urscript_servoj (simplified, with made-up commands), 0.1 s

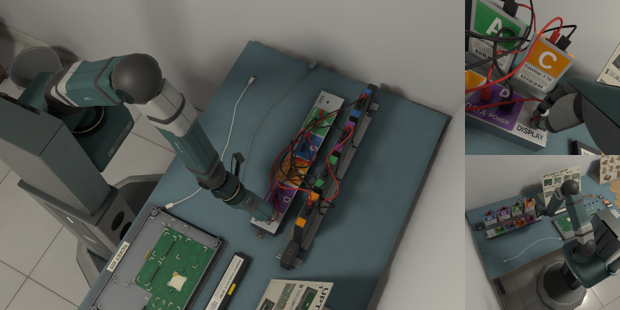R joints 90 44 122 -28 15, 87 -518 55, 15 -10 -98, -19 -98 7, 0, tips 12 36 126, 20 52 126, 6 45 63. Torso joints 681. Base. Camera -350 -761 1431, 36 27 -89, 47 -88 -7
servoj([1.5629, 0.7636, 2.1318, -0.4858, 0.2537])
rq_move(255)
set_thumb([0.012, 0.036, 0.126])
set_index([0.020, 0.052, 0.126])
set_middle([0.006, 0.045, 0.063])
set_torso([0.681])
set_base([0.000, 0.000, 0.0000])

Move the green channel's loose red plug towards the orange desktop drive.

servoj([1.5534, 0.7756, 2.1256, -0.4889, 0.2382])
set_thumb([0.016, 0.053, 0.121])
set_index([0.019, 0.037, 0.120])
set_base([0.000, 0.000, 0.0001])
